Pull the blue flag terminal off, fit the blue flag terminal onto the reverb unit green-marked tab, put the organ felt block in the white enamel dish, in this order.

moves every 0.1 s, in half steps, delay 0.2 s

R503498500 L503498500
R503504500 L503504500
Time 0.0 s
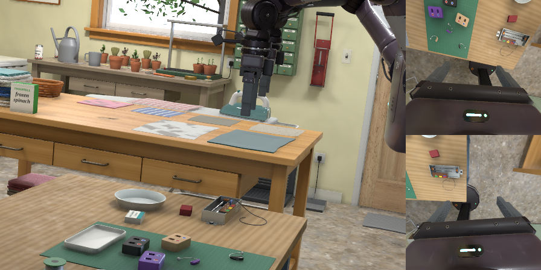C510 R550552726500600500518500598110e615475762 L532553627500600500518500598110e586473574

R503518500e494520497 L503518500e496520504
R503534500e496538496 L503534500e496536504
R503546500e494546497 L503546500e496546504
R501550499e493546499 L501550499e493546501
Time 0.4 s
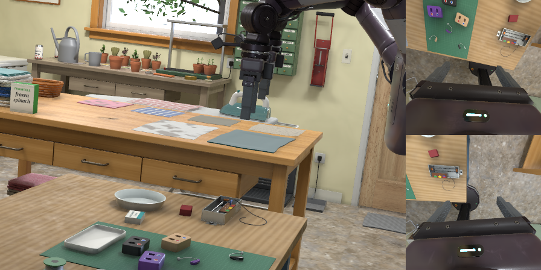C510 R550555726500600500518500598110e615476763 L532556627500600500518500598110e585475574

R503546500e493544499 L501546499e494544503
R503538500e497540497 L503538500e496540504
R503534500e497538497 L504534501e497540506
R504528499e497536494 L504526501e499536507
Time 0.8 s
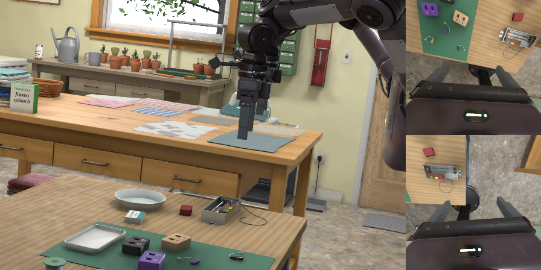C510 R549566726500600500518500598110e615487763 L531567626500600500518500598110e585485573

R503512500e497522494 L503512500e500522508
hold
hold
hold
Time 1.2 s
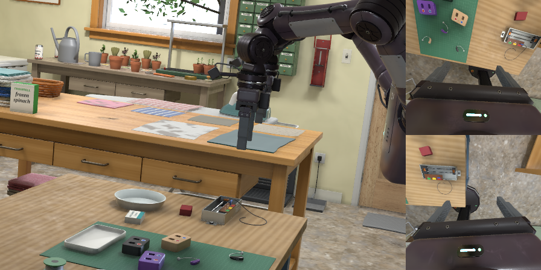C510 R549571726500600500518500598110e615494762 L532571627500600500518500598110e585492574

hold
L503506511500508500460
L502512524500518500460
R503500500 L503518537500526500460
L503522545500532500500
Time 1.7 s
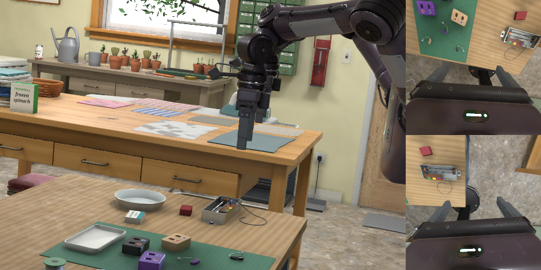C510 R550571726500600500518500598110e615493762 L532572627500600500520500598110e585492574

L503526548500534500460
L502524547501534501460
L503524545501536501464e482500538
L503524545500536500500e484500543
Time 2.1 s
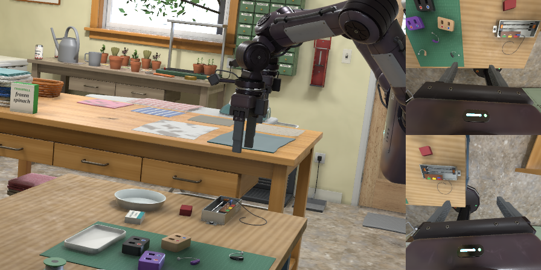C510 R550571726500600500518500598110e615494762 L532577637501600499542500591066e581492581

L505524547500534500500e479506541
L503524548501534501500e475514537
L502526547501534501500e471520536
L502526547500534500500e474518538
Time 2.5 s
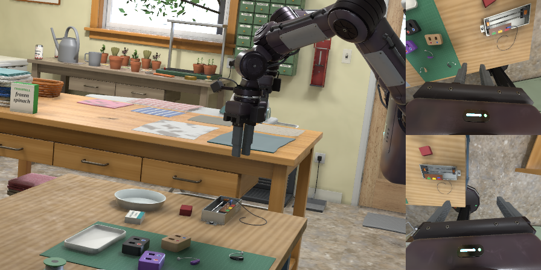C510 R550571726500600500518500598110e615494762 L532582647500600500565500576030e577492589

L502524547500534500500e479512544
L502524547501536501500e486510545
L503524545501534501500e488510547
L503524545500534500500
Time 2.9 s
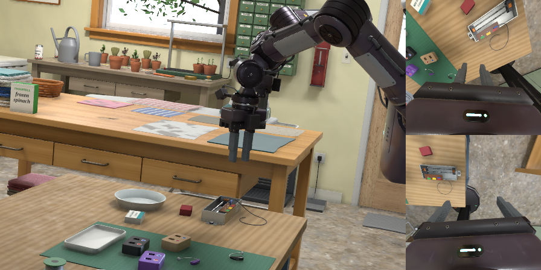C510 R549571726500600500518500598110e615493762 L532588658500600500583500556030e572495597

L502524547500534500500
L502524547501534501500
L503526545501536501500
L503526542500536500500
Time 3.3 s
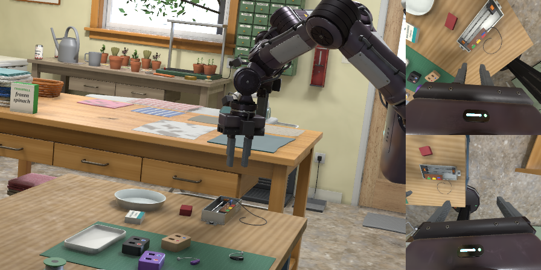C510 R550571726500600500518500598110e615493762 L532594669500600499595500532030e570497607

L502530541500534500500
L502534538501534501500
L503540531501534501500
L502542524501534501500
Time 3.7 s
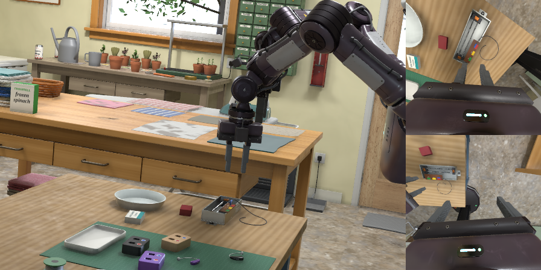C510 R550571726500600500518500598110e615494762 L532601679500600499600500505030e569501618

L503540517500530500500
L503534508500524500500e489528517
L503526503503518500500e486528506
L501518499501514501500e489522503
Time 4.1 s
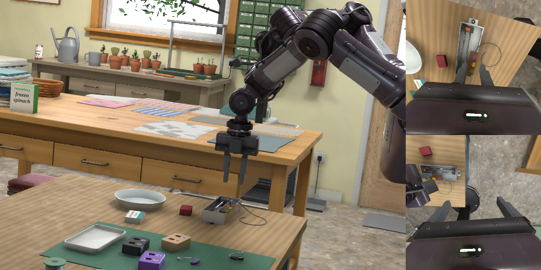C510 R550571726500600500518500598110e615494762 L532610686500600499598500479030e567505625

L501510496e493514504
L501502496500502500500e499506504
hold
L501498499
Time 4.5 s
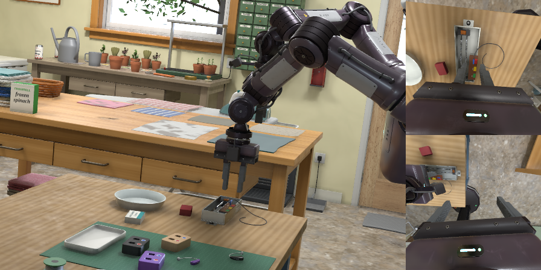C510 R550571726500600500518500598110e615493762 L532615686500600500595500469030e565509625

L501500499500500500488
L504510499
L504518499
L501522499
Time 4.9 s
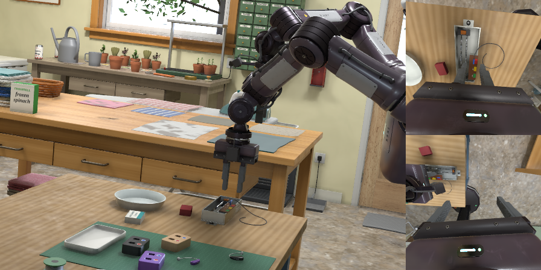C510 R550571726500600500518500598110e615494762 L532615686500600500595500468030e565509626

L501522499
L504522499
L501516499501498501500
L501512499e489522497
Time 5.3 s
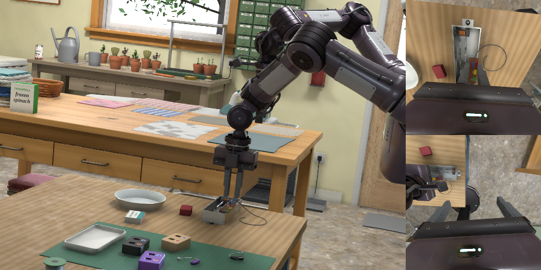C510 R550571726500600500518500598110e615494762 L532620686500600500595500468018e564512627

L503508497e489524497
L501504496
hold
hold
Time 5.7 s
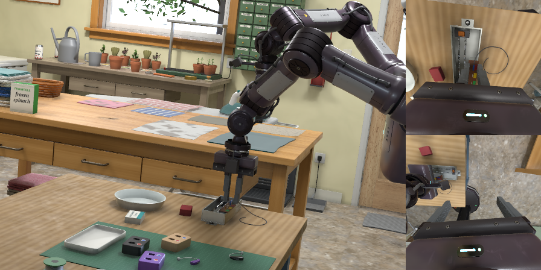C510 R550571726500600500518500598110e615493762 L532623687500600500595500469018e562516626

L501498499500500500482
hold
L503498497
hold
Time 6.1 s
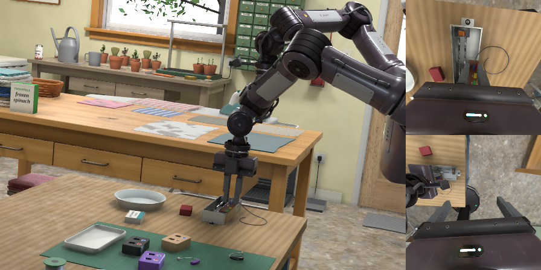C510 R550571726500600500518500598110e615494762 L532623687500600500595500469018e562516626

hold
hold
hold
hold
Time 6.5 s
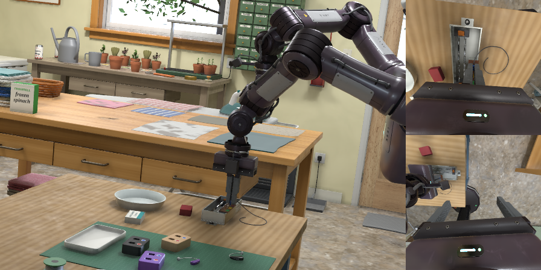C510 R550571726500600500518500598110e615494762 L532623686500600500595500469003e562516626

hold
hold
L501498496
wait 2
L503494497
L503490500
L503486503
L503484503
L503480503
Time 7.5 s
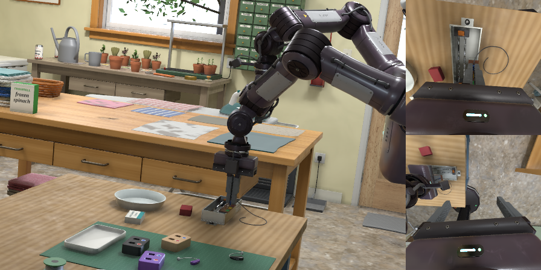C510 R549571726500600500518500598110e615494762 L532623686500600500595500469003e562516626

L503476500
L503474497
L503480494
L501494493
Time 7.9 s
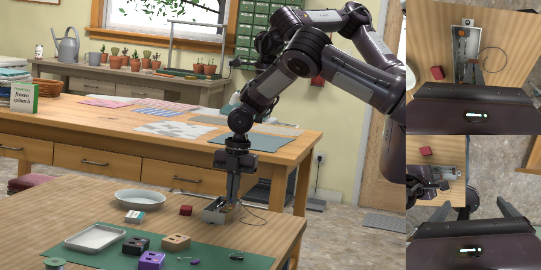C510 R550571726500600500518500598110e615493762 L532620687500600500595500469003e563515626

hold
L500500497
hold
hold
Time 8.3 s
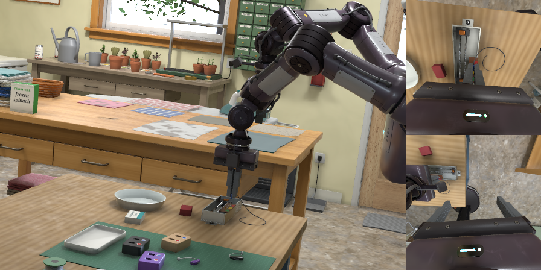C510 R550571726500600500518500598110e615494762 L532619686500600500595500469003e563514625

hold
hold
L503498497
hold
hold
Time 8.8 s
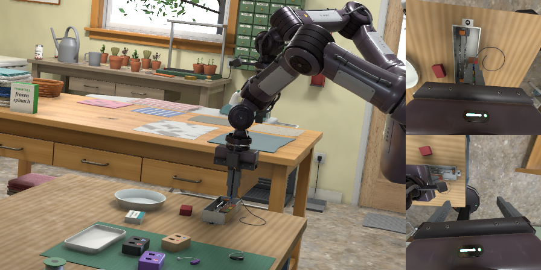C510 R550571726500600500518500598110e615494762 L533619686500600500595500469003e563514625

L500500483
L493500468
L488498458
L488498452
L490502459
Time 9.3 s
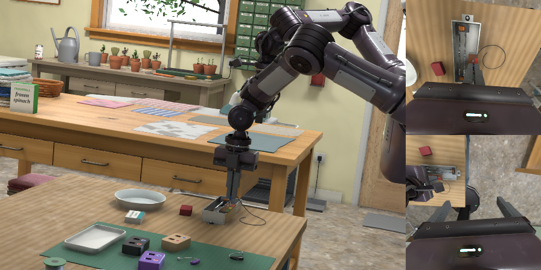C510 R550571726500600500518500598110e615494762 L532619683500600500595500469003e562513622

L493506470e490516476
L496508482
L500508492
hold
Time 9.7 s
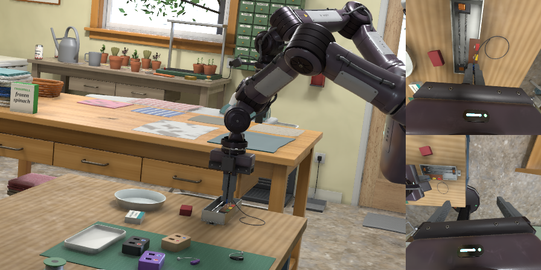C510 R550571726500600500518500598110e615494762 L529619675500600500595500469003e561514615

hold
hold
L501500499
L501504499
L501506499
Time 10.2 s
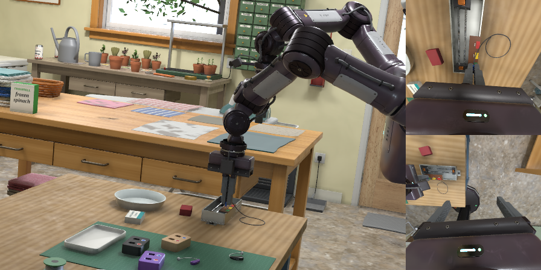C510 R550571726500600500518500598110e615494762 L529620674500600500595500469003e560515614

L501506499
L503508497
L503508497
L503508497
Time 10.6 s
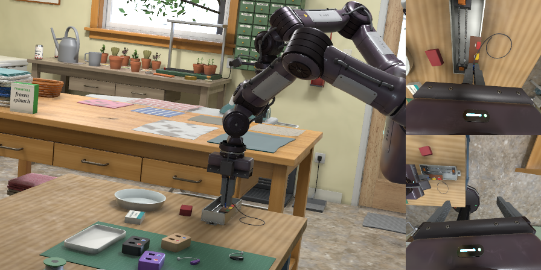C510 R550571726500600500518500598110e615493762 L528622674500600500595500469003e560515615

hold
hold
L503512491
L501516487
L503516489
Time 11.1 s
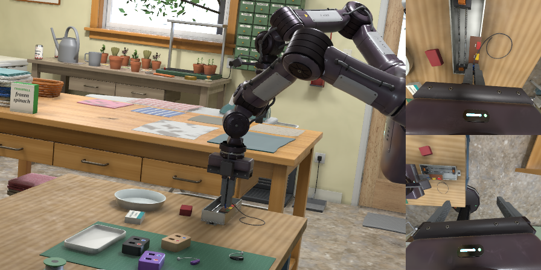C510 R550571726500600500518500598110e615494762 L528622674500600500595500469003e560516615

L503516489
L503518486
L501520484
L503520486
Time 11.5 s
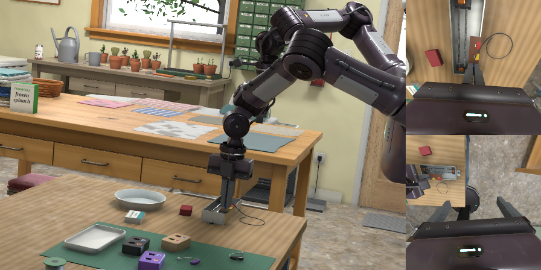C510 R550571726500600500518500598110e615494762 L528622674499600501595501469003e560516614

L503520489
L503520486
L501520484e493520499
L503522486e491524497
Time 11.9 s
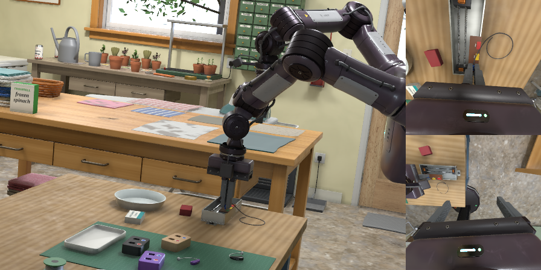C510 R550571726500600500518500598110e615493762 L528623674499600501595501469004e560517614

Le492526503
L503520489
hold
hold
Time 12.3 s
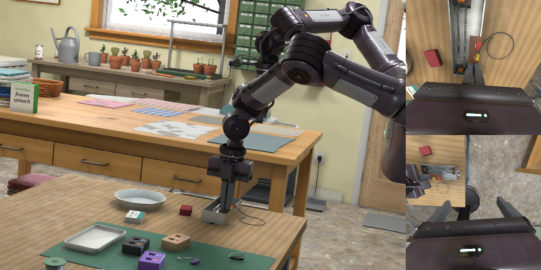C510 R550571726500600500518500598110e615493762 L528624674499600501595501469003e559519612

hold
L503510491
L503504497
L503498497
L503494497
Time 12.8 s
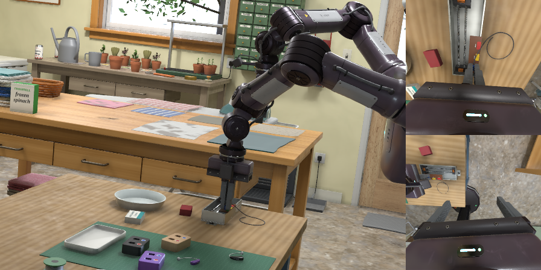C510 R550571726500600500518500598110e615494762 L528624674499600501595501469003e559519613

L503492497
hold
hold
L503496497
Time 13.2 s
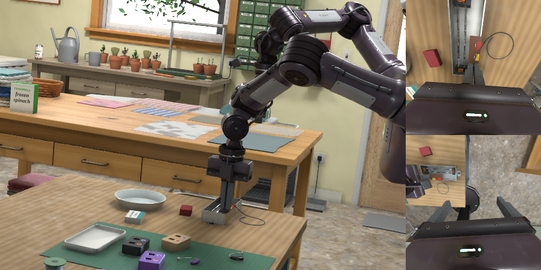C510 R549571726500600500518500598110e615494762 L528624674500600500595500469003e559519613

L503498497500500500519
hold
hold
hold
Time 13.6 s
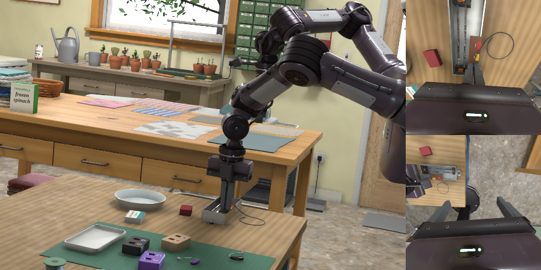C510 R550571726500600500518500598110e615493762 L528624674500600500595500469003e559519613

hold
hold
hold
hold
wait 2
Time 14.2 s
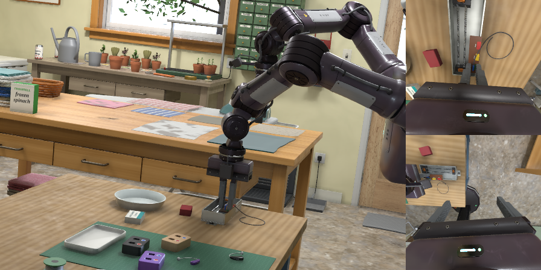C510 R550571726500600500518500598110e615493762 L528623674500600500595500469019e559519613

L501498499
L501488499
L503474500
L504464499
L503460497
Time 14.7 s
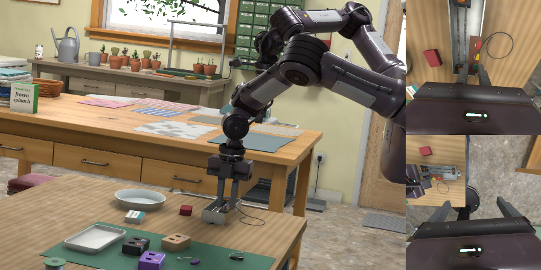C510 R550571726500600500518500598110e615493762 L528622674500600500595500469022e559519613

L503474497
hold
hold
hold
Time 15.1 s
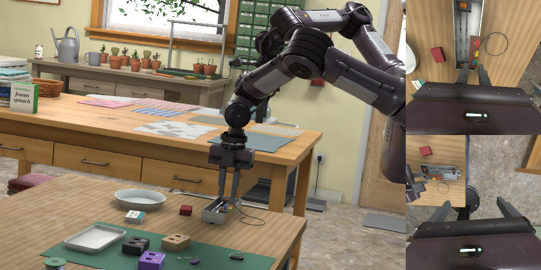C510 R550571726500600500518500598110e615493762 L529615674500600500595500469022e560515612

hold
hold
L483498506510496498533
L462498513521492496500
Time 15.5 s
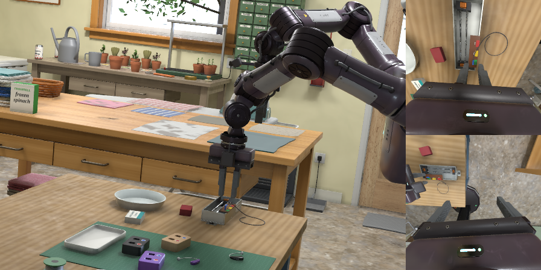C510 R550571726500600500518500598110e615493762 L529616674500600500595500469022e560515612

L448500516528488494500e490526473
L441500518534486494500e490530470
L439498519537484494500
L441498520534484494500
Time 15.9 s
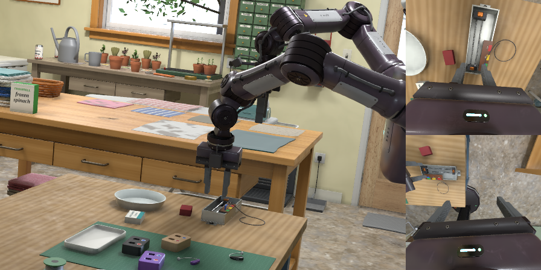C510 R550571726500600500518500598110e615493762 L519616678503599517597501476044e559519608

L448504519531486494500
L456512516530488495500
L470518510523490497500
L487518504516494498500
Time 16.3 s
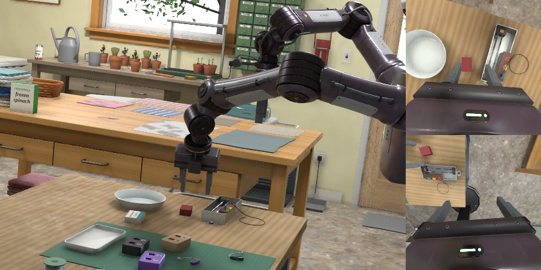C510 R550571726500600500518500598110e615493762 L507617682505591541599500487055e556527602

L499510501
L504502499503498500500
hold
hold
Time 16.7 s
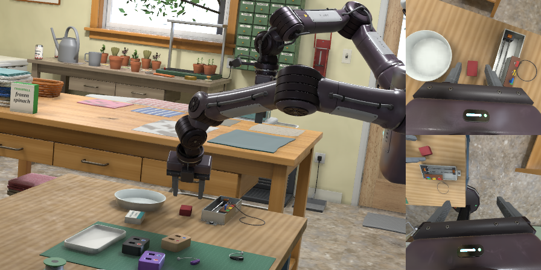C510 R550571726500600500518500598110e615494762 L503620683504587550600500491055e556534599

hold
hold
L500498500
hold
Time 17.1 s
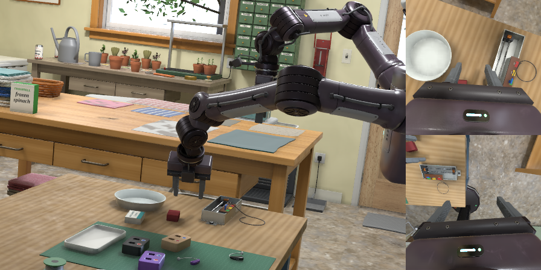C510 R550571726500600500518500598110e615494762 L504620683504586550600500492055e556534598

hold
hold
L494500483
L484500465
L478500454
